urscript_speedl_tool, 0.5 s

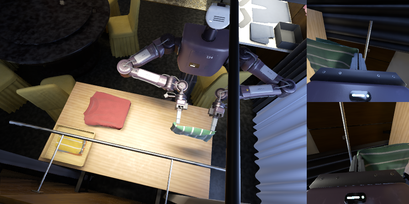R 181 962 361, -13 31 -94, 6 95 30, 2. L 377 962 321, -28 31 -91, -6 -95 -30, 2. Base. Camera 2265, 4 89 45, 100 -4 0

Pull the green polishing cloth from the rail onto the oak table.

speedl(in_tool([0.037, 0.159, 0.048, -0.28, 0.00, 0.02]), a=5) # right
rq_move(245) # right
speedl(in_tool([-0.029, -0.160, 0.053, 0.27, -0.01, -0.02]), a=5) # left
rq_move(245) # left
set_base([0.000, 0.000, 0.000])
